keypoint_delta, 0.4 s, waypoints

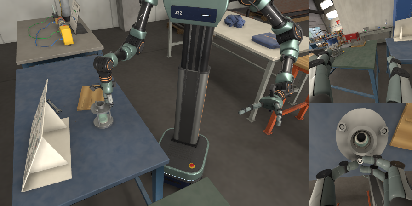R -238 691 910, 0 100 0, -38 0 92, 4, tips 0 -13 130, 12 11 130, -12 5 130. L 421 561 660, -71 7 -70, -67 28 69, 126, tips 0 75 145, 12 -74 147, -12 -74 147. Base. Camera 808, 0 60 80, 100 0 0

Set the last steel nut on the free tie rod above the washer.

R500502500502501496499501504t500498500i500502500m500502500 L500500500 B500500500
